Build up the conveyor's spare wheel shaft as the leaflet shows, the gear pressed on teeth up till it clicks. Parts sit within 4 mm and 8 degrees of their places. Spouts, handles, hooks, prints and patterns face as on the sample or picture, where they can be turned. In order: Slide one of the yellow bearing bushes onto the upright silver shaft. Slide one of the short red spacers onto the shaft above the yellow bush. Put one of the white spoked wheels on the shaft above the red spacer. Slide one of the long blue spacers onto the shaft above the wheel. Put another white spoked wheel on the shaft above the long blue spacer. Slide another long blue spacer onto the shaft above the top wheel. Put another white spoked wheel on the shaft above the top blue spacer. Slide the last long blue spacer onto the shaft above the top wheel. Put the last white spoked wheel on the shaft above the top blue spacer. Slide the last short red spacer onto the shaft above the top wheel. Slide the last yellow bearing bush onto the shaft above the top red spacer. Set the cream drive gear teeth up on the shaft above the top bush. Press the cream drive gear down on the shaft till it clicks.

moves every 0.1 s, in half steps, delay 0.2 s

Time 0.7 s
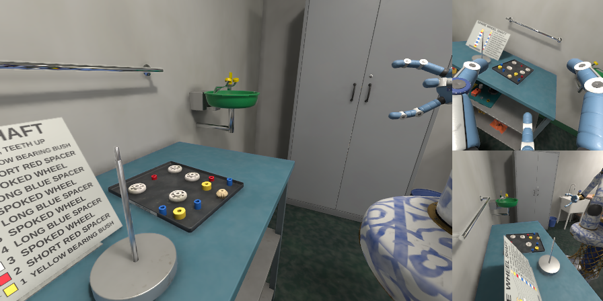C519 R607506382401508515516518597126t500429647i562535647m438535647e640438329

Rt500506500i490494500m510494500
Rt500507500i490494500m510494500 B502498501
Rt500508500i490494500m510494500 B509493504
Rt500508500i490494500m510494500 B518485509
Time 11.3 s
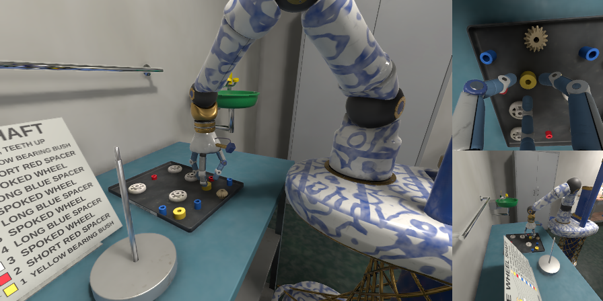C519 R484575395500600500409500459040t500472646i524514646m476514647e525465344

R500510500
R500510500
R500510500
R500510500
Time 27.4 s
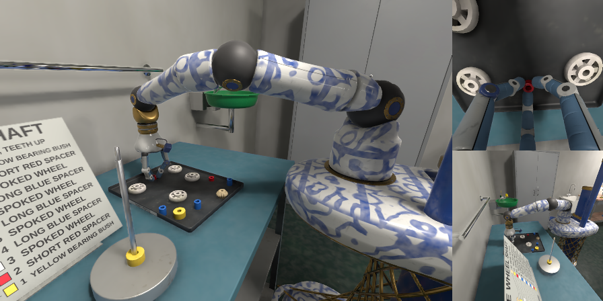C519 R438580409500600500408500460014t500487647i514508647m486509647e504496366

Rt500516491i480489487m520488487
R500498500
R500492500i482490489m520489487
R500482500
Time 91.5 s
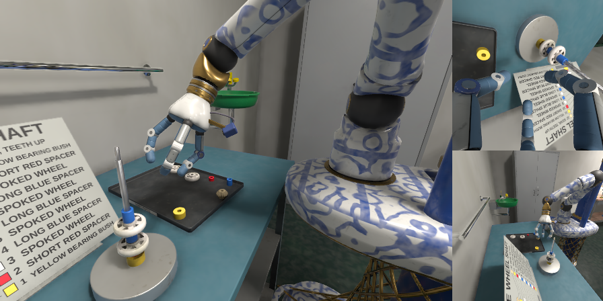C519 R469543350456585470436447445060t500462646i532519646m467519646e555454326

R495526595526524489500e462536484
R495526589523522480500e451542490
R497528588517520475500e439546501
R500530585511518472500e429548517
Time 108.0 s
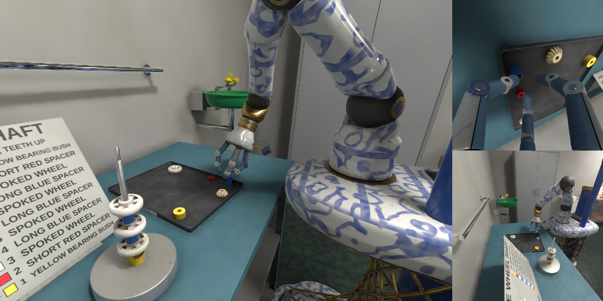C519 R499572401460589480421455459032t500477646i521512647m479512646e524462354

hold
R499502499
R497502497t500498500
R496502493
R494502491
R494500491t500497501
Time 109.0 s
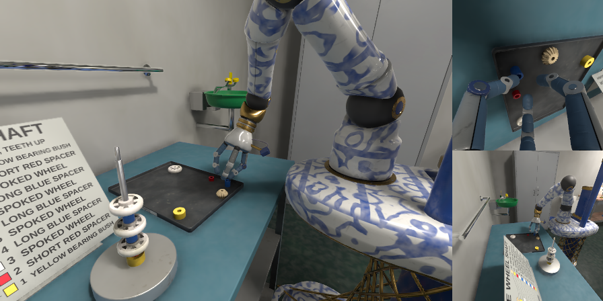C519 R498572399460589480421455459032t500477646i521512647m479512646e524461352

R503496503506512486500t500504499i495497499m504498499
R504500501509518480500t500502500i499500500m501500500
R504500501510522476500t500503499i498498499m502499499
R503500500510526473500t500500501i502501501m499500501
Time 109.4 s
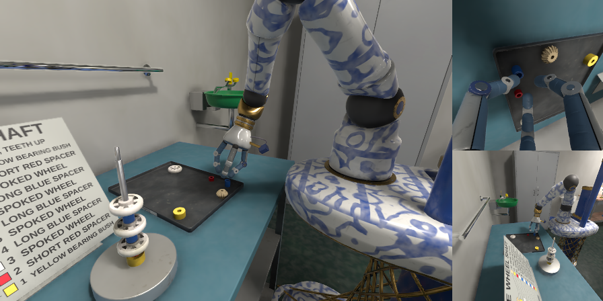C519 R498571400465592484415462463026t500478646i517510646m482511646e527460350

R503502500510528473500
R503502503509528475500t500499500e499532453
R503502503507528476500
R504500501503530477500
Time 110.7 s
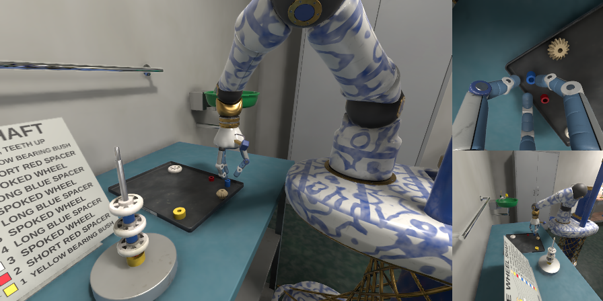C519 R501572400500600500400500507027t500478646i519511647m481511647e526472333

R499504499
R496506496
R494510494
R494514494e496514493
R496522496
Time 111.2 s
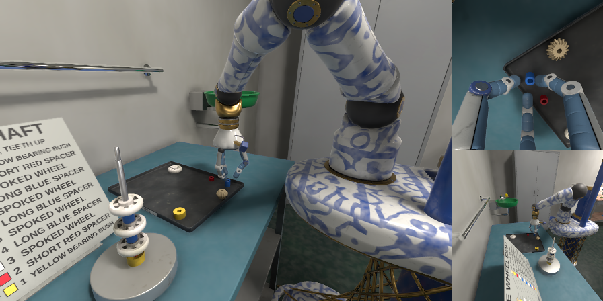C519 R501573400500600500400500507027t500478646i519511647m481511647e526472333

R499528499
R500524500
R500516500
hold
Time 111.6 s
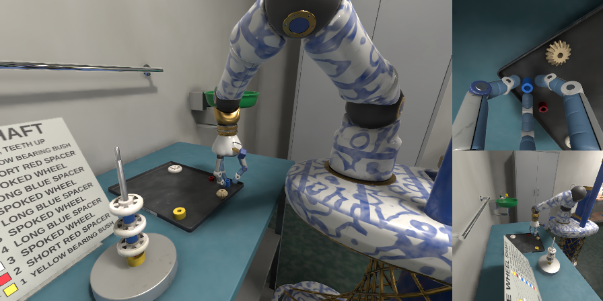C519 R500578399500600500400500506027t500478646i519511647m481511647e524475333

hold
Rt500502500i497498500m502499500
Rt500504500i495497500m504498500
Rm504498500
Rt500504501i495497500m504498500
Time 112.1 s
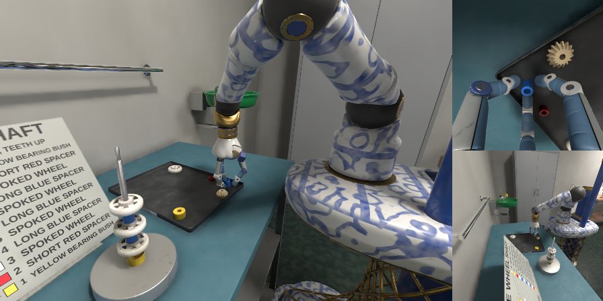C519 R500580399500600500400500507025t500479646i518510647m482510647e523476333

Rt500504501i495497500m504498500
Rt500505500i495497500m504498500
Rt500501499i498499499m501500499
R501502501t500507496i491495494m508495495
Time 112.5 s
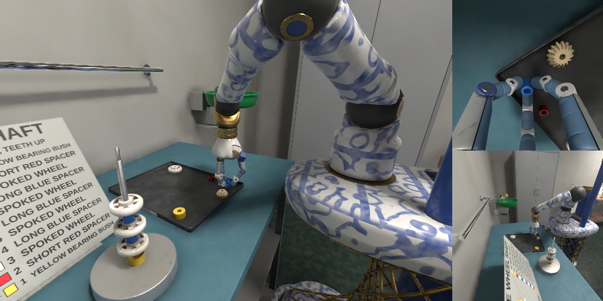C519 R500580399500600500400500507015t500484647i513507647m486508647e523476333

Rt500513493i484491489m516491490
Rt500517491i479488486m520488487
R500498500t500516492i481489487
R500492500
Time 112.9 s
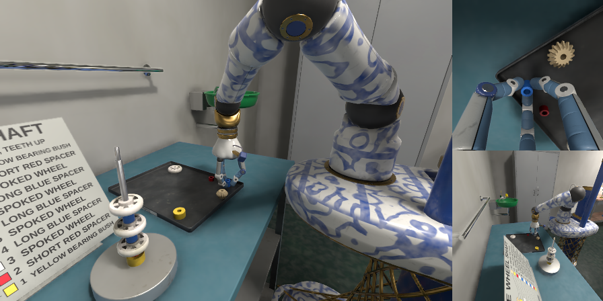C519 R500580399500600500400500507012t500485646i511507646m487507646e523476334

R500482500i481488487m519490488
R500470500
R500462500e514484492
R500474500
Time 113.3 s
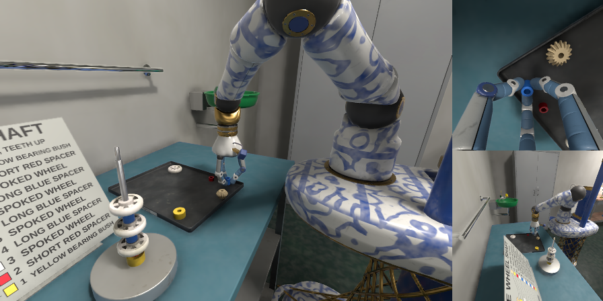C519 R500578399500600500400500506011t500486646i511507646m487506646e524475333

hold
hold
R493480490
R482460476501498504500
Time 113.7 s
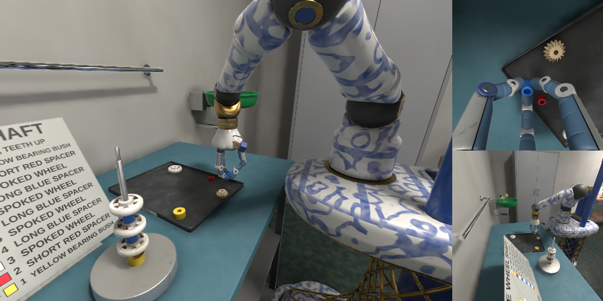C519 R500573399500600500400500506011t500486646i511507646m487507646e526473332

R470444459503492511500m520491488e551472466
R461438446504488518500e565470461
R459442442503486525500e572466465
R462448445503484531500e575464471
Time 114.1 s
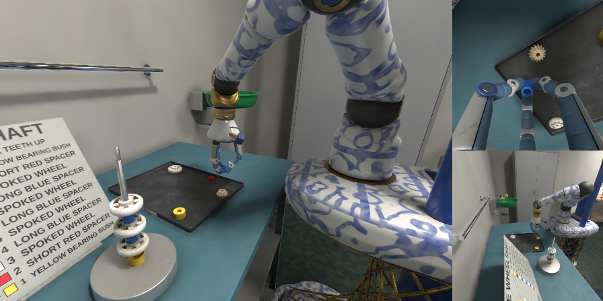C519 R495564392494600501400494503011t500486646i511507646m488507646e532469328

R466452449504482533500e574466478
R468454450503480531500e569468485
R466454446501478530500e565472489
R463450440503476528500e562476489
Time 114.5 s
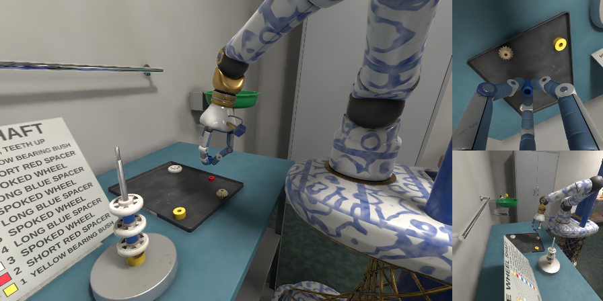C519 R486552380472596502404472490011t500486646i511507646m488507646e548462321

R461444435503472523500e555482490
R459440431504468516500e544490493
R461438429507468501500e525498494
R461438429507468490500e503502494
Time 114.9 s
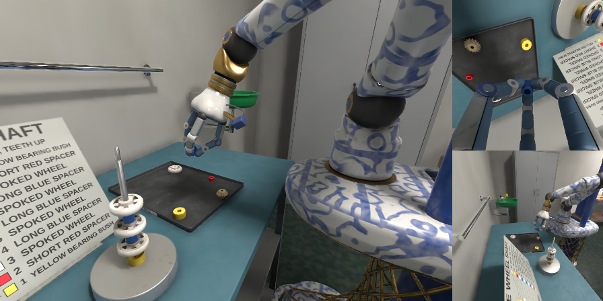C519 R478540367455589496415456471011t500486646i511507646m488507646e561457319

R464440432507472482500
R468444436509474475500
R471448439509476472500
R472450438509480472500e448516510
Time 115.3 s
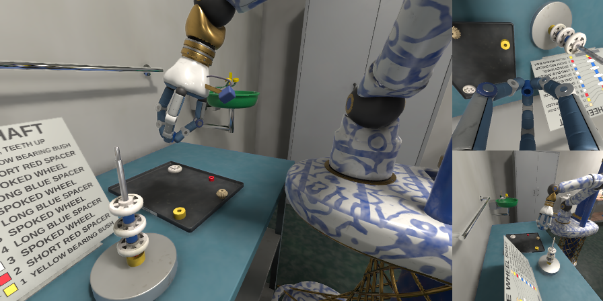C519 R470527351465593493420466450011t500486646i511507646m488507646e563457317

R471448431510482470500e439524510
R472450424509482472500e432526517
R472458421506486475500e431528521
R473470422504490482500e433530521
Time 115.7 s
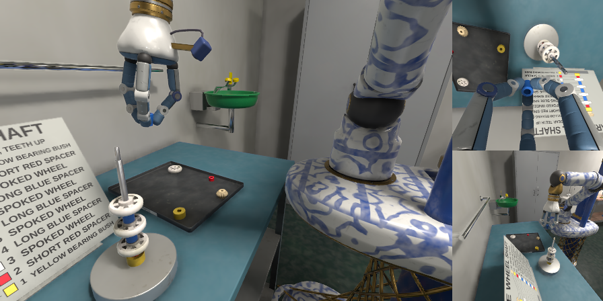C519 R464516336487599497424489436011t500486646i511507646m488507646e552461319

R479486442501494490500e453524515
R486498463499498496500i481487487e472516508
R493502482
R496502493
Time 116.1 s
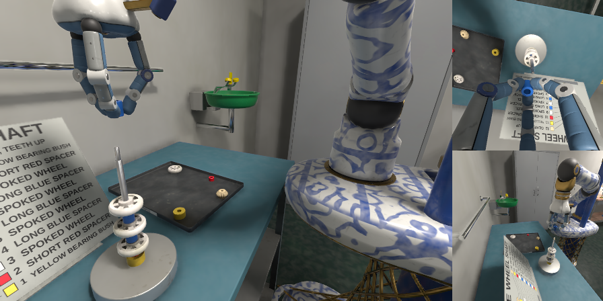C519 R460511321500600501428501431011t500486646i511507646m488507646e539467323

hold
hold
R500500500
hold
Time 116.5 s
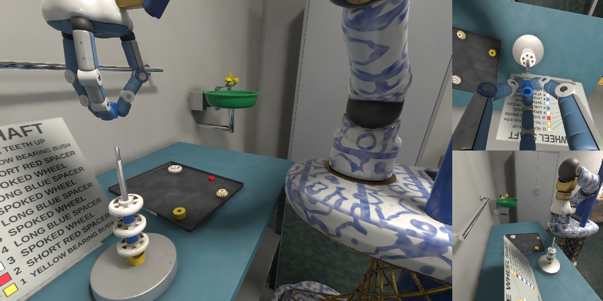C519 R459511320500600500428500431011t500486646i511506646m488507646e538468324

hold
R500512500
R500526500
R501534499
R503536500
R503536500
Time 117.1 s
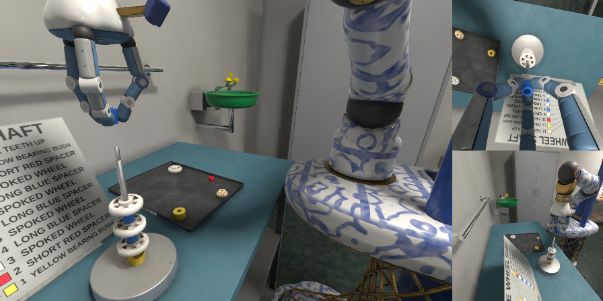C519 R459514320500600500428500431011t500486646i511506646m488507646e538469323

R500532500
R499528501
R501524501e500512489
R501518499
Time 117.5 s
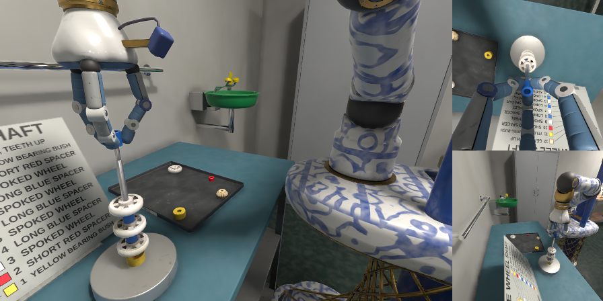C519 R460522319500600500428500431011t500486646i511506646m488507646e540470320

R501514499
R500506500
hold
hold
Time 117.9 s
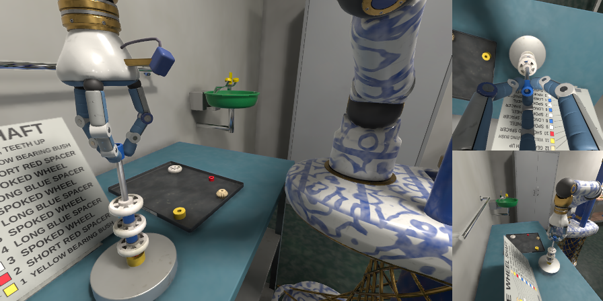C519 R460526319500600500427500431011t500486646i511506646m488507646e540472318

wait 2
R499498501
R499502501
R501508501
hold
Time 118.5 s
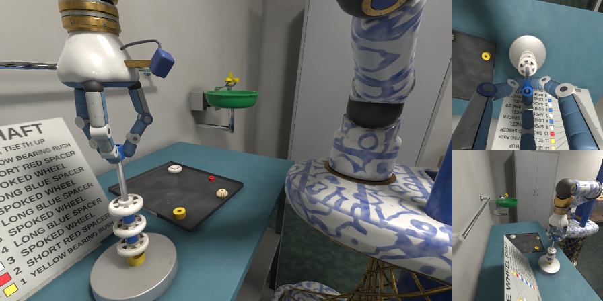C519 R459526320500600500427500431011t500486646i511506646m488507646e540472318

R500498500
hold
hold
R500500500
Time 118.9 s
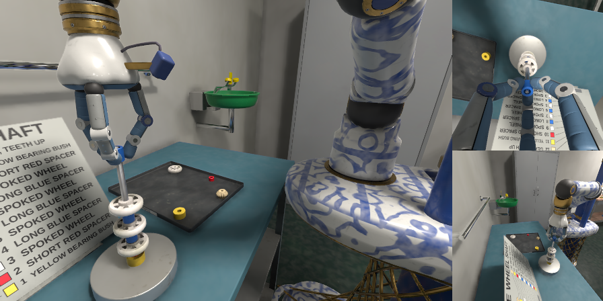C519 R459526320500600500427500431011t500486646i511506646m488507646e540472318

hold
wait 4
R500504500
R500506500
hold
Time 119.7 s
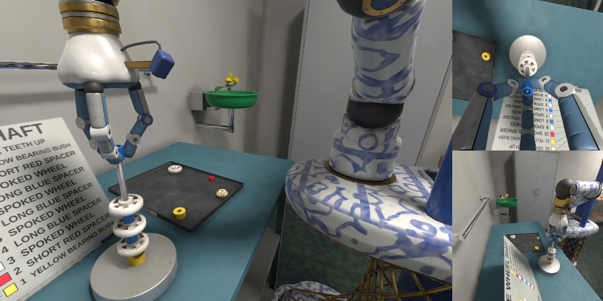C519 R459527320500600500427500431011t500486646i511506646m488507646e540472318

hold
R501514501
R501530501
R500544500
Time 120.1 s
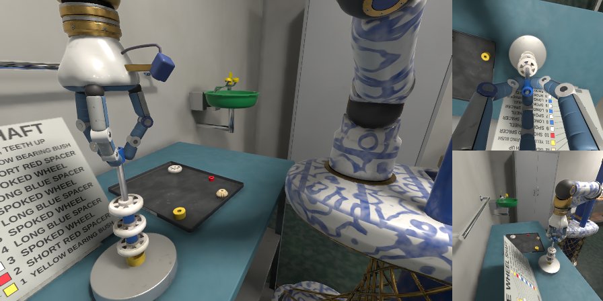C519 R459528320500600500428500431011t500486646i511506646m488507646e540472318

R500550500
R500548500
R501542499e499520487
R501530499e500518489
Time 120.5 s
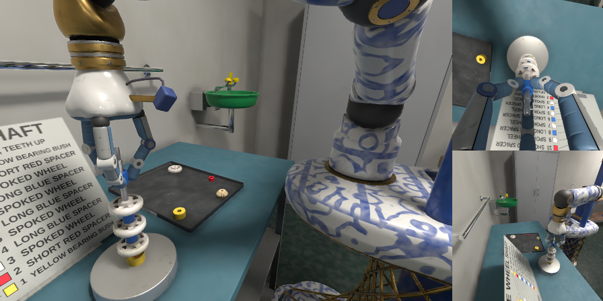C519 R459537320500600500427500431011t500486646i511506646m488507646e540475316

R500518500t500512494i485491491m515493492
Rt500504498i495497497m505498497
Rt500499500i501500500m499500500
Rt500499500i501500500m499501500
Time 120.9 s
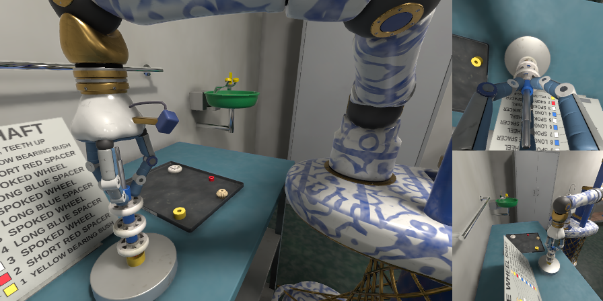C519 R460543320500600500427500431012t500486646i511506646m488507646e540478314

Rt500498500i501501500m499501500
Rt500498500i502501500m499501500
Rt500497500i503501500m498501500
hold
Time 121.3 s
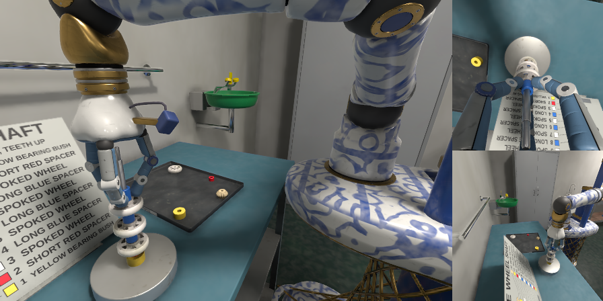C519 R460543320500600500427500431017t500483646i513508647m486509646e540478314

Ri503502500m498501500
Rt500499500
hold
Rm499500500
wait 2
R501480501t500494500i505503500m495503500
R501456501t500489500i510506500m490506500
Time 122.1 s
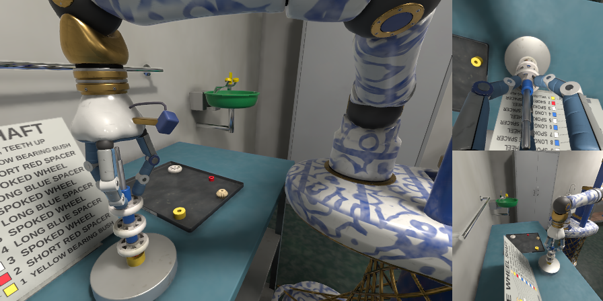C519 R460543320500600500427500431024t500480646i517510647m483510646e540478314

R500428500t500484500i514508500m486508500
R500412503t500487500i512507500m488507500e494474520
R503412517
R505428537497500503500i503502500
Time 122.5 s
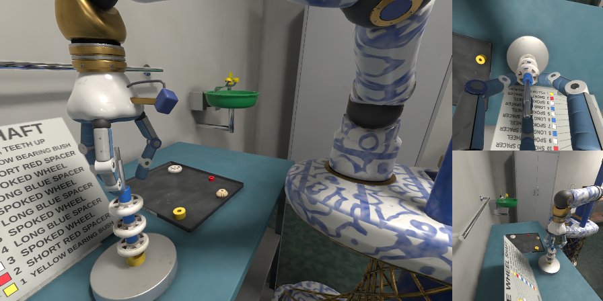C519 R460534320500600500427500431043t500470647i525515647m475514646e541474317

R510464567491504508500
R515504589487506516500e535462507
R515526595484508521500e538466504
R511532593484512527500e535464510
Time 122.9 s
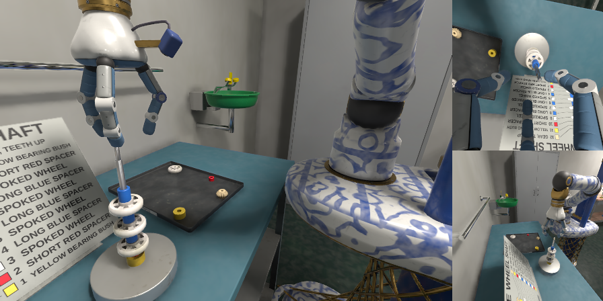C519 R461520328496600497427495432059t500462647i532519647m467519646e543466321

R508534588486514528500e530466516
R508536585486514528500e523468520
R507538583487516530500e513472524
R502538585489518528500e503476528
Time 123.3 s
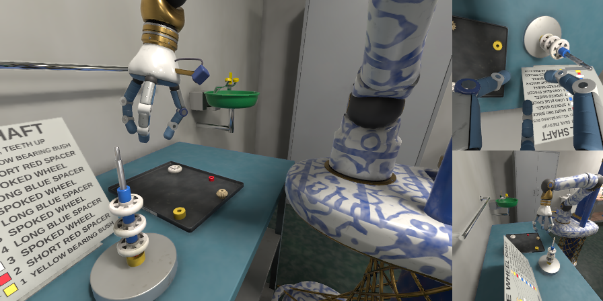C519 R462526348477596486424473440060t500462647i532519647m467519646e550458324

R501540589491520525500e487482532
R498542592494522520500e472492534
R497542593497524508500e456506530
R494542593501524499500e443522525
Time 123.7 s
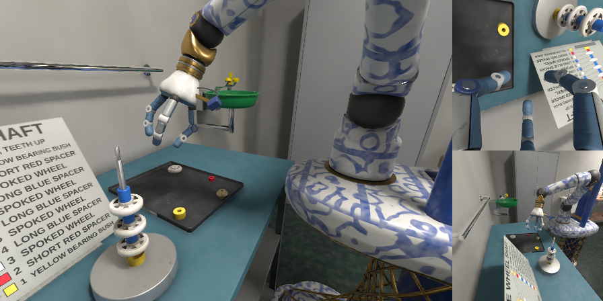C519 R462534367456588481425453454060t500462647i532519647m467519646e550453331

R490542592504522487500e432536522
R488542590506522477500e425548524
R487540586506520472500e422556527
R485538582506518469500e423562534
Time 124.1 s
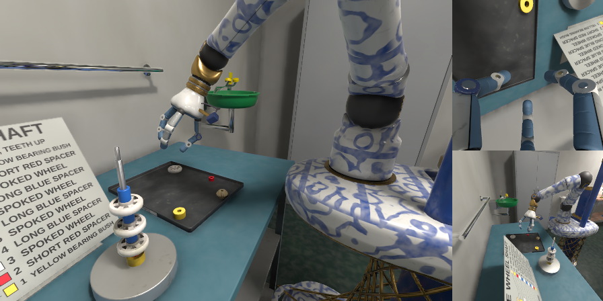C519 R461542385452587488420451466060t500462647i532519647m467519646e538457337

R484540578506516466500e425566544
R484542578504514467500e426570553
R481546578503512469500
R480552579502512470500
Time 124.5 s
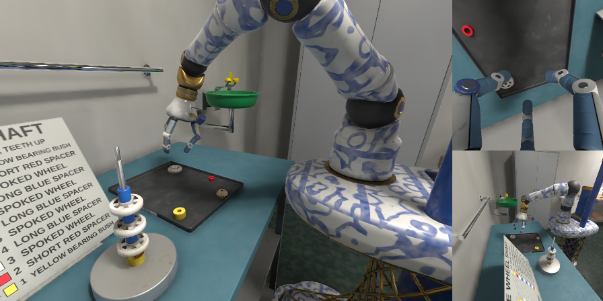C519 R458553406474597498406474478060t500462647i532519647m467519646e521470345

R480560571502510476500
R484562555501506484500
R490548532501502493500
R494532514e489528514
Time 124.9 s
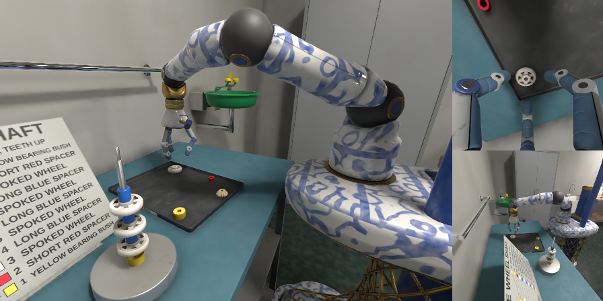C519 R455565422497600500401497486060t500462647i532519647m467519646e507486361

R499516504
R500504500500500500500
hold
hold
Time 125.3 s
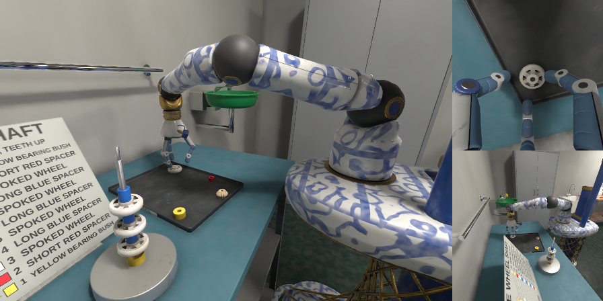C519 R454573427500600500401500487060t500462647i532519647m467519646e504493366

hold
R499500499
R496502496
R494504491
R493506490
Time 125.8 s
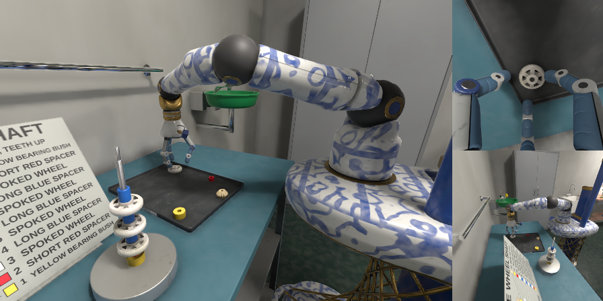C519 R453573426501600500401501487060t500462647i532519647m467519646e504493366

R496520493
R499532499
R500528500
R500518500
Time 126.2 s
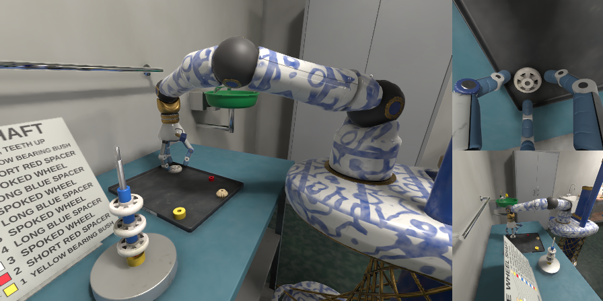C519 R452576425501600500401501487060t500462647i532519647m467519646e504494366

hold
R501502501
Rt500503500i498498500m502499500
Rt500505500i496497500m504498500
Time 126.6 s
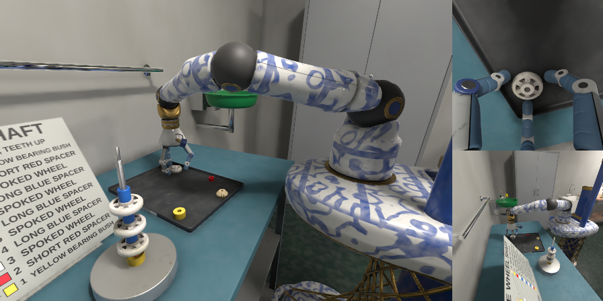C519 R452580425501600500401501487060t500462647i532519647m467519646e504496366

Rt500505500i496497500
Rt500505500i495498500m504498500
Rt500505500i495498500m503498500
Rt500505500i495498500m503498500
Rt500502500i497498499
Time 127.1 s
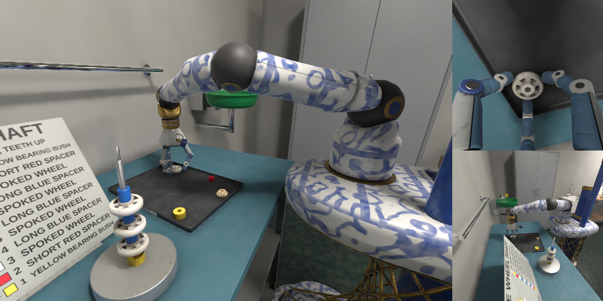C519 R452580425501600500401501487050t500467647i528516647m471517646e504496366

Rt500508497i489493495m511494496
Rt500514494i482489491m519489492
Rt500516494i480488491m521488491
hold
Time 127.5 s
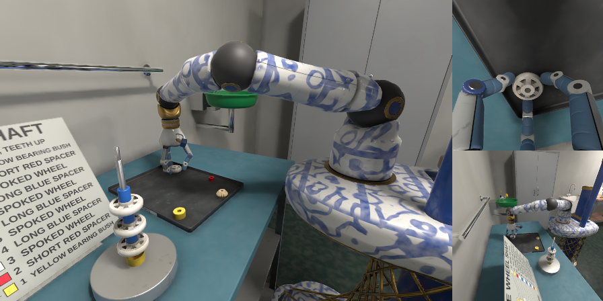C519 R452580425501600500401501487046t500470647i526515647m472516646e504496366

R500492500m520490492
R500482500t500515494i482488492
R500470500
R500462500e504486496
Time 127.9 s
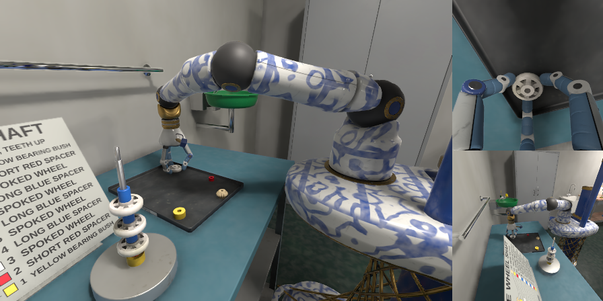C519 R452579425501600500401501487044t500471646i525515646m473515646e504496366

R500474500
hold
R500498500
hold
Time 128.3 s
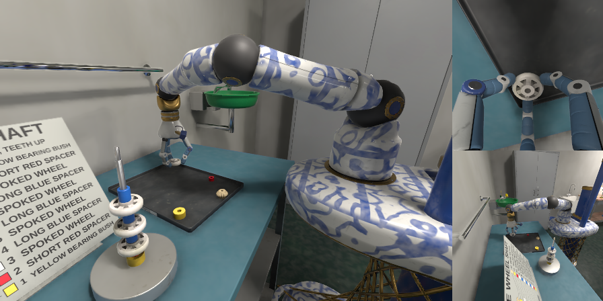C519 R452573425500600500401500487044t500471646i525515646m473516646e504493366

hold
hold
R501482487500500503500
R503462472501498504500
R506444449503496511500
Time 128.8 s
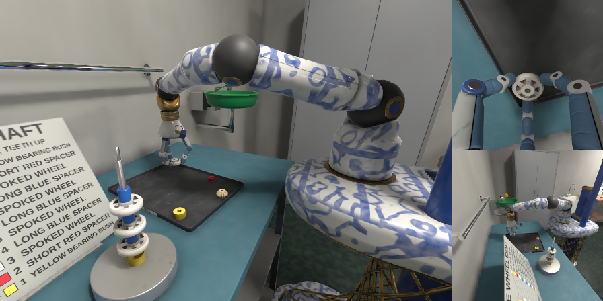C519 R452573425500600500401500487044t500471646i525515646m473516646e504493366

R507438434504494518500e543442418
R509436424507490527500e556438408
R509440421507488530500e568436410
R510444422507488530500e574436421
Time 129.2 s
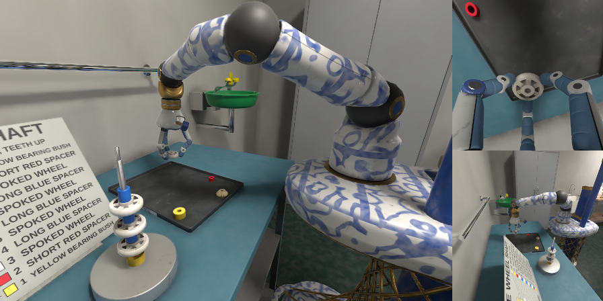C519 R453560413489599503402489483044t500471646i525515646m473516646e510483354

R509448426507486530500e578442434
R507450428506484531500e582444444
R507450425504482530500e584448454
R507446419504480527500e585452461
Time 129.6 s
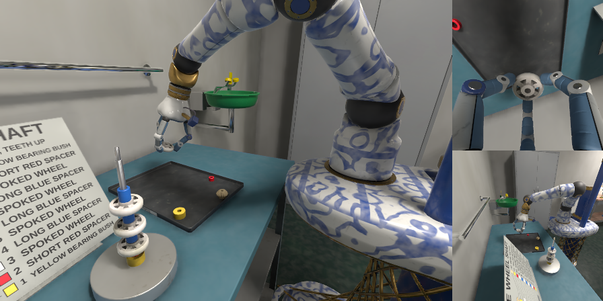C519 R454548396465593506410468472044t500471646i525515646m473516646e526469336

R509444415503478520500e582460466
R509442415501478510500e569472473
R506444415501478499500
R502444414501478487500
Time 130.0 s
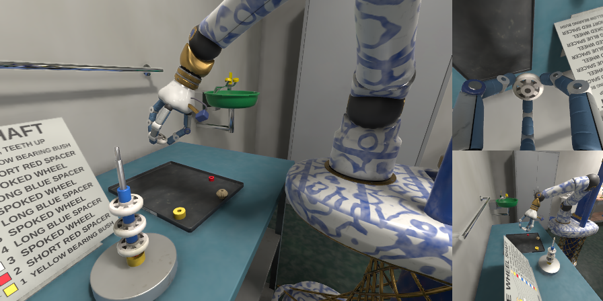C519 R456535378448586501422454458044t500471646i525515646m473516646e544459327

R503444415502480476500
R503446421503482472500e496510490
R503450424504482467500e482516496
R502454425506484466500e469516503
